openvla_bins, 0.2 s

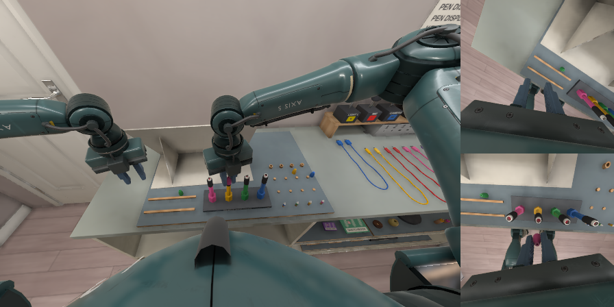R -5 75 441, 1 70 71, 94 -26 24, 15. L -274 68 443, -5 68 73, 91 -26 31, 29. Base. Head -4 46. Camera 557, 0 -70 -71

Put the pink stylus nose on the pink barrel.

102 113 130 127 110 111 0 128 128 128 128 128 128 67 128 128 128 128 128
